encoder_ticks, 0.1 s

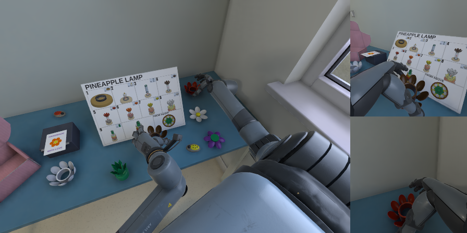R joints 7 37 10 74 50 -30 37, 631 -549 53, 58 43 -69, 67 -74 10, 96, tips 17 -20 118, 30 113 119, 6 115 120, -19 114 117. L joints 15 2 -72 96 -41 -76 125, 442 -180 102, 42 -55 -72, -85 -51 -11, 96, tips 20 9 123, 30 -115 119, 6 -111 121, -19 -115 116. Torso joints 650. Base. Head -35 50. Camera 114 -44 641, 53 -37 -77, -57 -82 0
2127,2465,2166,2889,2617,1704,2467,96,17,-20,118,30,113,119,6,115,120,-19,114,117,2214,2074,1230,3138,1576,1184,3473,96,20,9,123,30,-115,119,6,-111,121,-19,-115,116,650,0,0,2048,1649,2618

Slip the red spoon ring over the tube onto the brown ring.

2147,2453,2154,2859,2609,1720,2461,96,17,-21,117,30,113,119,6,115,120,-19,114,117,2214,2074,1230,3138,1576,1185,3473,91,19,2,125,30,-115,119,6,-104,122,-19,-115,117,650,0,0,2048,1651,2618
